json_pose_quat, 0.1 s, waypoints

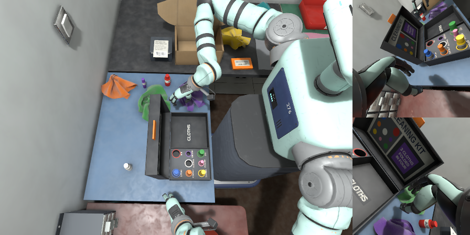R 391 -122 126, 0 0 -100, 98 18 0, 38, tips 13 14 104, 18 65 105, 3 64 105. L 422 288 131, 1 0 -100, -57 82 -1, 40, tips 13 -13 105, 18 -66 106, 3 -66 105. Base. Camera 429 262 870, -2 -39 -92, -100 1 2
{"right": {"position": [0.391, -0.122, 0.126], "rotation": [0.001, 0.641, 0.767, 0.002], "gripper": 0.038, "thumb": [0.013, 0.014, 0.104], "index": [0.018, 0.065, 0.105], "middle": [0.003, 0.064, 0.105]}, "left": {"position": [0.422, 0.288, 0.131], "rotation": [0.003, -0.300, 0.954, -0.003], "gripper": 0.040, "thumb": [0.013, -0.013, 0.105], "index": [0.018, -0.066, 0.106], "middle": [0.003, -0.066, 0.105]}, "base": [0.000, 0.000, 0.000]}

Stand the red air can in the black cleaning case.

{"right": {"position": [0.415, -0.209, 0.127], "rotation": [0.000, 0.647, 0.762, 0.001], "index": [0.017, 0.065, 0.105], "middle": [0.003, 0.065, 0.105]}, "left": {"position": [0.421, 0.288, 0.131], "rotation": [0.004, -0.301, 0.954, -0.001], "gripper": 0.041, "index": [0.018, -0.065, 0.106]}}
